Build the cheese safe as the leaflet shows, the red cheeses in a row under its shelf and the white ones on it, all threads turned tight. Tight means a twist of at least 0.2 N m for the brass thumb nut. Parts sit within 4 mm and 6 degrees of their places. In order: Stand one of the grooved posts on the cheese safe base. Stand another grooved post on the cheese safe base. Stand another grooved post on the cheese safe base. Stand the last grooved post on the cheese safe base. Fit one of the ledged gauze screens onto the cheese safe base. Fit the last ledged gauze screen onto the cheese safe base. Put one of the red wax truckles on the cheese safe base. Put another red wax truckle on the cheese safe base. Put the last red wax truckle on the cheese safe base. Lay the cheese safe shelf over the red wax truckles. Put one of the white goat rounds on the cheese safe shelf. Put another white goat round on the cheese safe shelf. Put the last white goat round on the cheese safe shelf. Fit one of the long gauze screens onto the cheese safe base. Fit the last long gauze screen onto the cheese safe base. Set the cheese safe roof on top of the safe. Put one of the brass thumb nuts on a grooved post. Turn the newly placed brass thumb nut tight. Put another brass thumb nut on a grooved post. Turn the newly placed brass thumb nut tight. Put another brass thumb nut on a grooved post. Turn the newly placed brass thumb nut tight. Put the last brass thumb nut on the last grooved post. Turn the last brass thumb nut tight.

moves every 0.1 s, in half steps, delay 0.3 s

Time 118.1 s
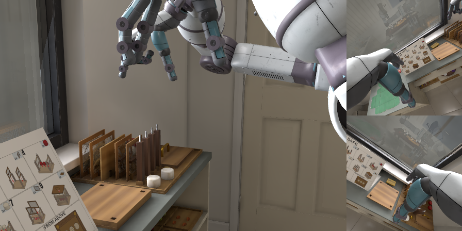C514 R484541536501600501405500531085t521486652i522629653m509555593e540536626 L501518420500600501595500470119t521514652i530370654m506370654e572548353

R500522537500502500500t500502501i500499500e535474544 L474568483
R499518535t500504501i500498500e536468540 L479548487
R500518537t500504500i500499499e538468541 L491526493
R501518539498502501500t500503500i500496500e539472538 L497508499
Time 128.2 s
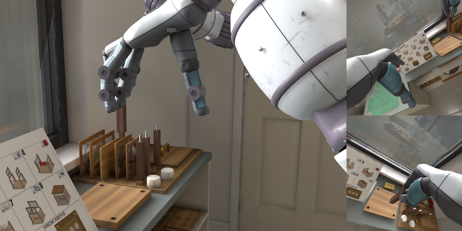C514 R466552528498600503411497545004t523542653i525576655m509556579e542514620 L494536415500600499595500468119t521514652i530370654m506370654e577562352

R489612463499502503500e474556467
R494618481e481558484 Le502502499
R499616492498502501500e486556493
R502602499
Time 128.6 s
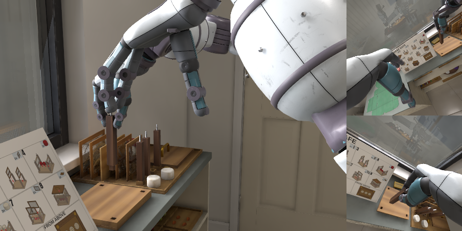C514 R463570512497600504411495546004t523542653i525576655m509556579e534517605 L494536415500600500595500468119t521514652i530370654m506370654e576562352

R503580501
R501548502
R500522500
hold
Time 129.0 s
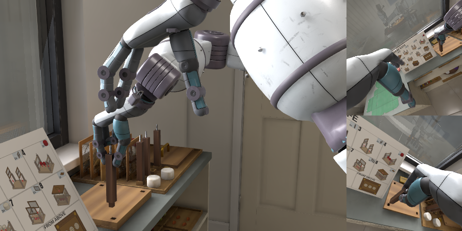C514 R463595510497600503412496547004t523542653i525576655m509556579e531532603 L494536415500600500595500468119t521514652i530370654m506370654e577562352

R500500500
hold
hold
hold
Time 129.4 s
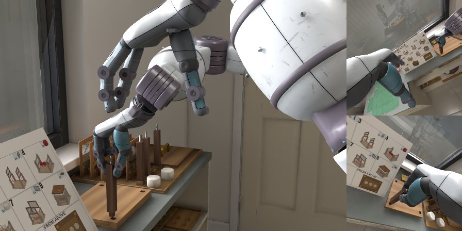C514 R463598510496600503412495547004t523542653i525576655m509556579e531534603 L494536415500600500595500468119t521514652i530370654m506370654e577562352

R502502499502496499500
R504504498504492498500
R502506499502492499500
R503506501502494499500
R501506502
R500506500
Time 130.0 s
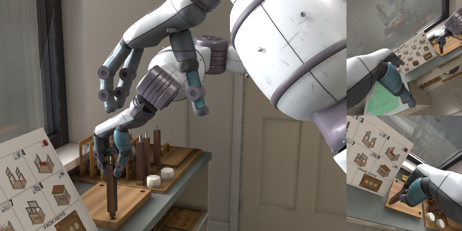C514 R463599510497600504411495545004t523542653i525576655m509556579e531534603 L494536415500600500595500468119t521514652i530370654m506370654e577562352

R499508498
R500512500
R500516500e499502498
R500520500
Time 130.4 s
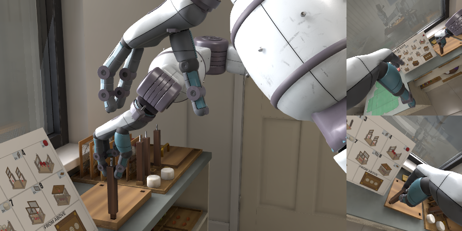C514 R463600510497600505409495542004t523542653i525576655m509556579e531535604 L494536415500600500595500468119t521514652i530370654m506370654e577562352

R500512500
hold
hold
R500502500
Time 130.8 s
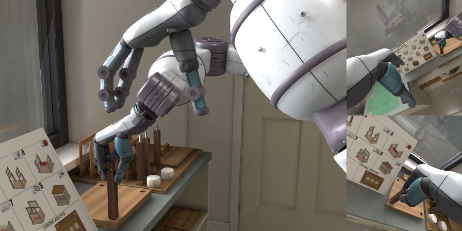C514 R463604510497600505409495542004t523542653i525576655m509556579e531536604 L494536415500600500595500468119t521514652i530370654m506370654e577562352

Rt502514496i501484495
Rt501505499i500495499
Rt500499500i500501500
hold
Rt500499500
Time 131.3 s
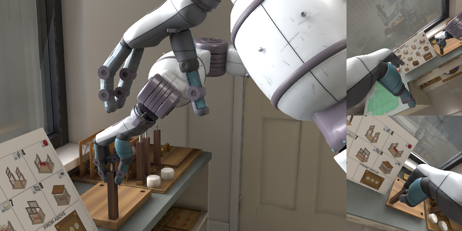C514 R463604510497600505409495542004t523542653i525576655m509556579e531536604 L494536415500600500595500468119t521514652i530370654m506370654e577562352

Ri500501500
Rt500497500i500503500
Rt500492500i499507500m500499504
Rt499491500i498508500m500498508
Ri498505500m500498509
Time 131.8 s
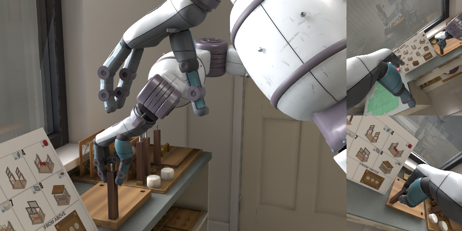C514 R463604510497600505409495542007t523539653i525578655m509556579e531536604 L494536415500600500595500468119t521514652i530370654m506370654e577562352

Rt499497500m500499509
hold
R500496500
R500478500m500501502
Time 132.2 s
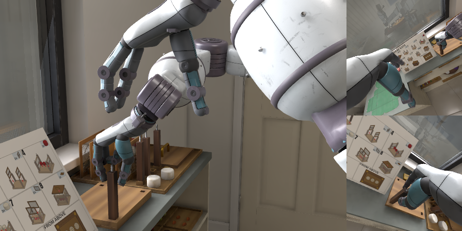C514 R463604510497600505409495542019t522531653i523586655m509554587e531536604 L494536415500600500595500468119t521514652i530370654m506370654e577562352

R500458500
R501444502500502500500e504466498
R503438507500506500500e504466500
R507432534500516500500e512462519
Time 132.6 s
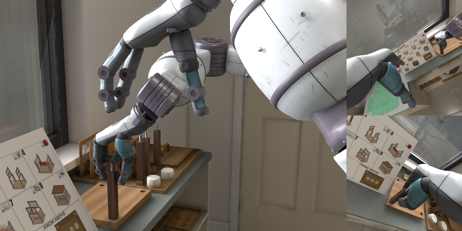C514 R463602510497600505409495542019t522530653i523586655m509554592e531535604 L494536415500600500595500468119t521514652i530370654m506370654e577562352

R516432565497528499500e519462536
R521444595497538499500e526468552
R526464617499542498500e533462560 Le500500500
R527482625502548499500e540438557
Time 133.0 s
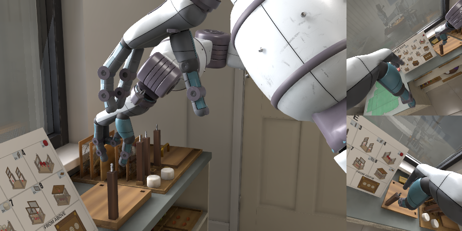C514 R464589513497600505412495547020t522530653i523586655m509555592e532528605 L494536415500600500595500468119t521514652i530370654m506370654e577562352

R528490627502552499500e549408547
R529496624499554498500e555392534
R528498627499556498500e554402528
R529498629499558498500e550432532
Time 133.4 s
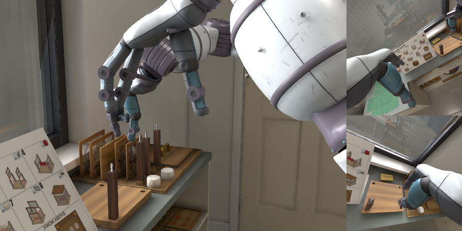C514 R469581536498600504430496572020t522530653i523586655m509555592e539518618 L494536416500600500595500468119t521514652i530370654m506370654e576562353

R529500631501558497500e544454534
R528502631501558497500e542464535
R527502629502556499500e541482544
R529506629502552499500e539504553
